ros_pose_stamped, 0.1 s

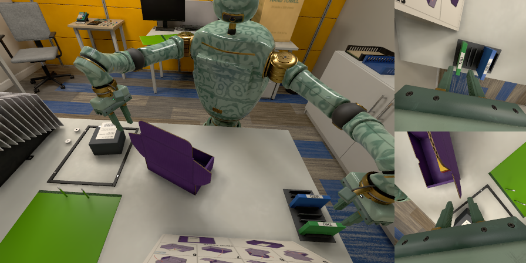R 645 -144 991, -5 19 -98, 100 0 -5, 34. L 541 558 921, 0 -1 -100, -88 -47 0, 32. Base. Camera 936 306 1409, -64 -35 -68, -51 86 4
right_pose: {position: {x: 0.6450, y: -0.1440, z: 0.9915}, orientation: {x: -0.707, y: -0.700, z: -0.050, w: 0.086}}
right_gripper: {position: 0.0339}
left_pose: {position: {x: 0.5415, y: 0.5583, z: 0.9211}, orientation: {x: 0.859, y: -0.513, z: 0.003, w: 0.002}}
left_gripper: {position: 0.0318}
base: {forward: 0.0000, left: 0.0000, turn_left: 0.000}

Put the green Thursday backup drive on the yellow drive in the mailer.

left_pose: {position: {x: 0.5412, y: 0.5573, z: 0.8874}, orientation: {x: 0.856, y: -0.516, z: 0.003, w: 0.003}}
base: {forward: 0.0002, left: 0.0001, turn_left: 0.000}
